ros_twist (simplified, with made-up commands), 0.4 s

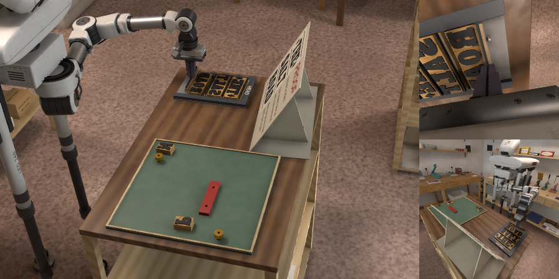R 530 428 57, 1 5 -100, -100 0 -1, 2. Base. Camera 1181 -1363 1226, -25 75 -61, 96 28 -5

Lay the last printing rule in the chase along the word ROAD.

twist: {linear: {x: 0.000, y: -0.004, z: -0.020}, angular: {x: 0.03, y: 0.00, z: 0.00}}
gripper: {position: 0.000}
cmd_vel: {linear: {x: 0.000, y: 0.000}, angular: {z: 0.000}}
